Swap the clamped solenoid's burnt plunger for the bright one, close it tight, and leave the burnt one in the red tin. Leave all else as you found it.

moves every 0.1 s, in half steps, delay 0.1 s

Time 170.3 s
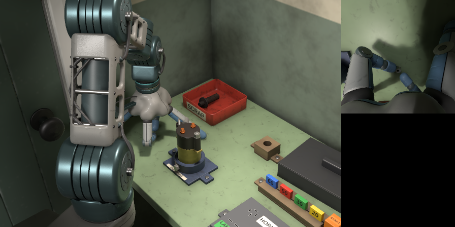C536 R478692489500600500514500599016t500483628i626500636m500518628r374500636e467581435

Rt500505500m500495500
Rt500505500m500495500
Rt500505500m500495500
Rt500505500m500495500
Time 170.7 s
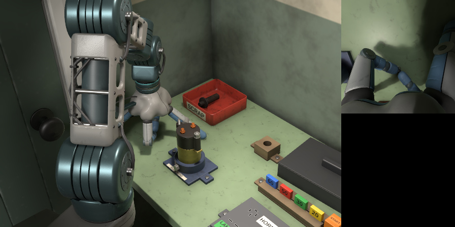C536 R478692489500600500514500599005t500488628i626500636m500513628r374500636e467581435

Rt500500499m500499499
Rt500501498i497500503m500497497r503500503
Rt500502497i493500506m500496496r507500506
hold
hold
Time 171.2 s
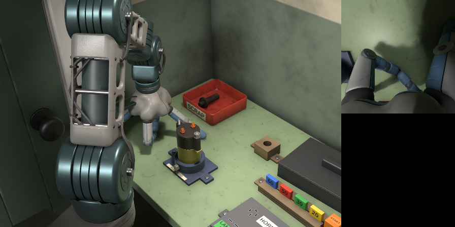C536 R478692489500600500514500599004t500489628i625500637m500512628r375500637e467581435

hold
R501496498
R501484498
R500472500i493500506r507500506
R500458500i493500505r507500505
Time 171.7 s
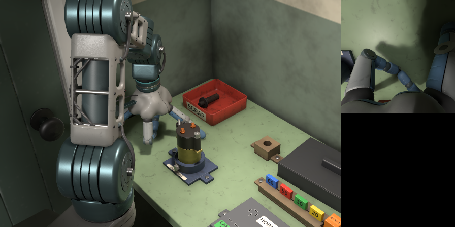C536 R479691488500600500514500599004t500489628i621500641m500512628r379500640e467580434

R500438500i493500505r507500505
R500418500i493500505r507500505
R500402500i493500505r507500505
R501394498498500499500i493500504r506500504
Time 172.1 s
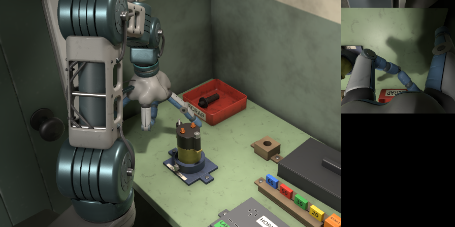C536 R479678488500600500514500599004t500489628i613500646m500512628r386500646e466577427

R505394494i493500504r506500504
R514402483i494500504r506500504
R533432458r506500503
R550466435499496502500
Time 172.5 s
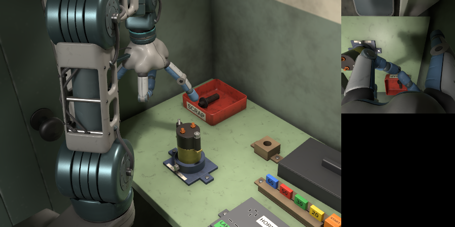C536 R480657487500600500514500599004t500489628i605500652m500512628r394500651e464574419

R550490432499478502500
R540498447500458500500
R524500468498438499500
R513500482498426499500
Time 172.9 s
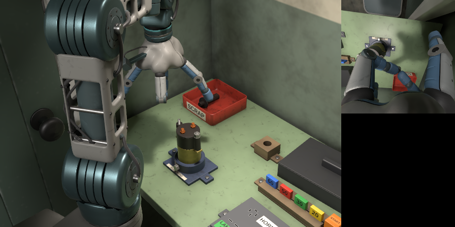C536 R489652474500600500499500600004t500489628i603500653m500512628r398500653e467573407

R509502489498422499500
R509500489500422500500
R509500489500422500500
R508500488500422500500
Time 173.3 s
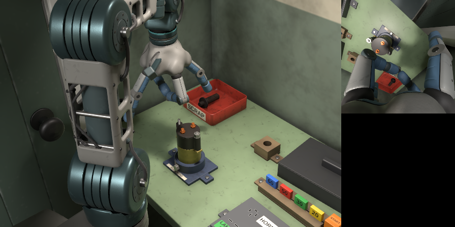C536 R491652471500600500446500584004t500489628i603500653m500512628r398500653e469573404

R506500490498422499500
R506500490500422500500
R508500491500422500500
R509500489500422500500
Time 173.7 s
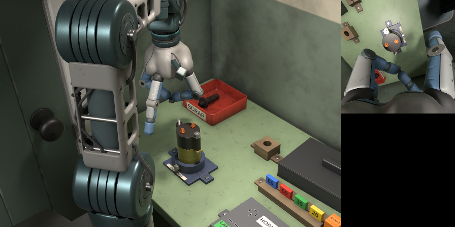C536 R493652469500600500409500542004t500489628i603500653m500512628r398500653e472573402

R509500489500422500500
R508500488500420500500
R508498488500420500500
R509502489500424500500
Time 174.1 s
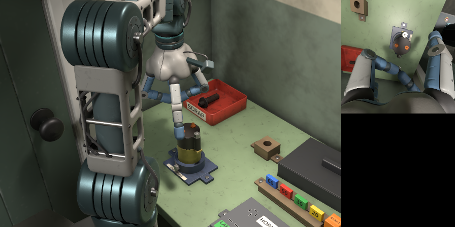C536 R495653467500600500401500485004t500489628i603500653m500512628r398500653e474573399

R508516491500434500500
R506530492500446500500
R504534495500468500500
R501530498500488500500
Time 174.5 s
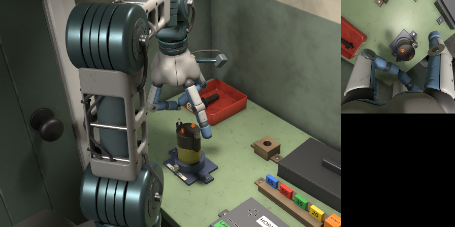C536 R496656465500600500420500441004t500489628i603500653m500512628r398500653e476573398

R500516500
R498506499500500500500
hold
hold
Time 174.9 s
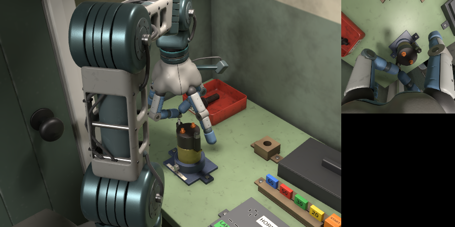C536 R496660465500600500423500436004t500489628i603500653m500512628r398500653e477573399

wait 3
R500502500
R500506500
R500510500
R500512500
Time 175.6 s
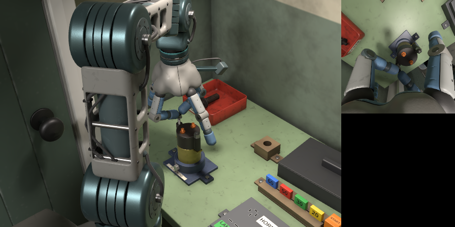C536 R496661465500600500423500436004t500489628i603500653m500512628r398500653e477573399

R500512500
R500512500
R500510500
R500510500
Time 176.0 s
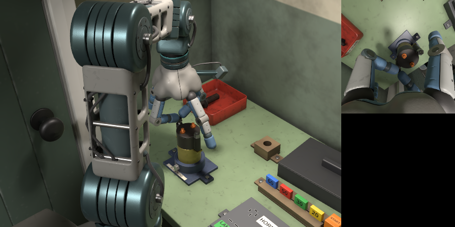C536 R496663465500600500423500436004t500489628i603500653m500512628r398500653e477573399

R500508500
R500500500
Ri499500500m500497498r500500501
hold
hold
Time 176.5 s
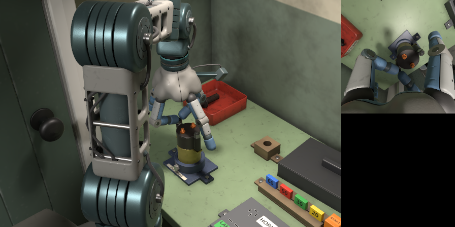C536 R496664465500600500423500436004t500489627i602500653m500512628r398500653e477573400

hold
hold
R500500500500542500500
R500500500500584500500t500504497m500495497
R500500500500604500500t500504496i498500501m500494496r501500500
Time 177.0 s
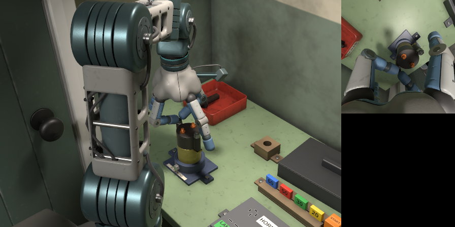C536 R496664465500600500417500445004t500489627i602500653m500512628r398500654e477573400

R500500500500606500500i497500502r502500501
R500500500500606500500i496500502r503500501
R502500501500604500500r503500501
R502500501500604500500
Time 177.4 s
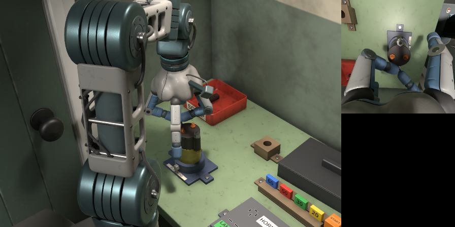C536 R496664464500600500402500518004t500489627i600500655m500512628r399500654e475573400

R502500501500604500500
R502500501500604500500
R502500501498606499500
R502500501498606499500
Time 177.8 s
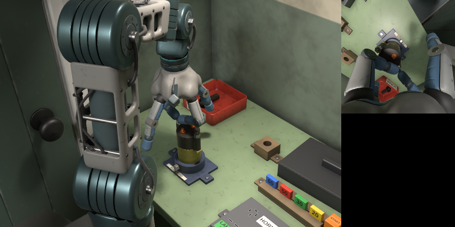C536 R496664464500600500441500580004t500489627i598500655m500512628r402500655e472573401

R502500501500606500500
R502500501502604501500
R502500501500604500500i499500500r501500501
R502502501500604500500
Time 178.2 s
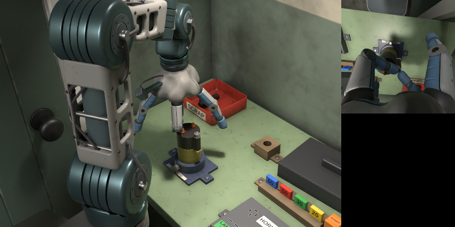C536 R496664464500600500513500599004t500489628i598500655m500512628r402500655e469572403

R502502501500606500500
R502500501500606500500
R502500501500604500500
R502500501500604500500
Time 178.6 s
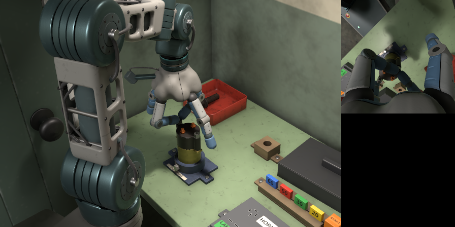C536 R496664464500600500578500562004t500489627i597500656m500511628r403500656e465572405

R502502501500604500500
R502502501500606500500
R502500501500606500500
R502502501500604500500
